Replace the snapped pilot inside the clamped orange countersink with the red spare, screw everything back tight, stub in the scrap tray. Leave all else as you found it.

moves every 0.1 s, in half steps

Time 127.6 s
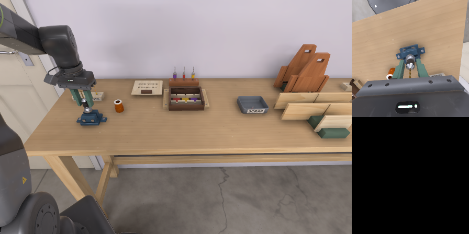C542 R421608382500600500400500502032e424489311

R500498498500384500500
R500500498500384500500
R500500498500384500500
R500498498500384500500
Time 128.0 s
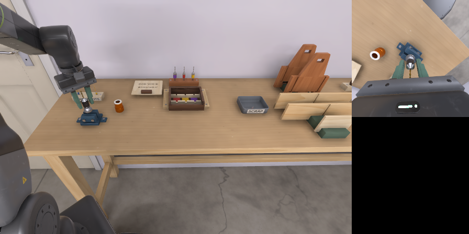C542 R421608382500600500435500424032e424489311

R500498498500384500500
R500498498502384500500
R498500498502384500500
R498498498500384498500
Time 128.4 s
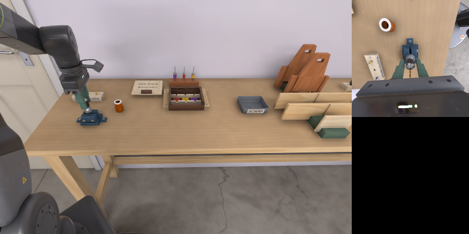C542 R421608382500600500519500402032e424489311

R500498498500384498500
R500500498500384500500
R500500498500384500500
R500498498500386500500
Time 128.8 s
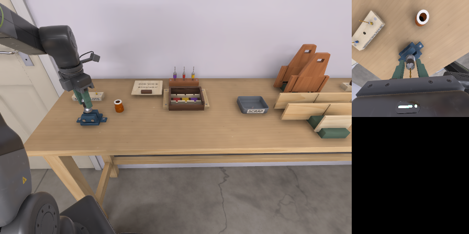C542 R421608382500600500583500444032e424489311

R500498498500402500500
R500498498500424500479
R500498498500456500500
hold
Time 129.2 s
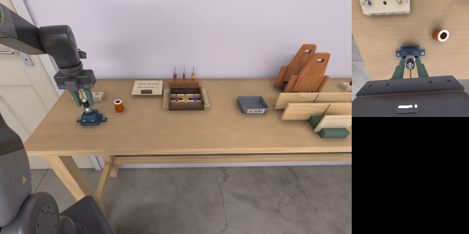C542 R421608382500600500600500509032e424489311

hold
hold
hold
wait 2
R500500498500530500500
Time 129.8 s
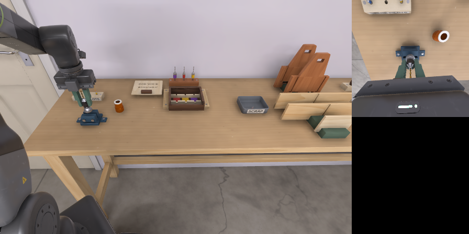C542 R421608382500600500600500509021e424489311

R500500498500566500500
R500500498502592500500
R500500498502608500500
R500500498500614500500
